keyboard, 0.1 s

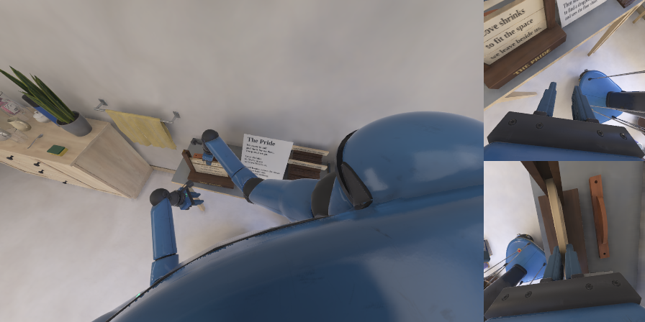R -184 778 482, -19 98 3, 18 0 98, 11. L -223 812 277, 46 85 27, 50 0 -86, 32. Base. Camera 963, 0 85 53, 100 0 0

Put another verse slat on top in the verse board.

R> f3 x11
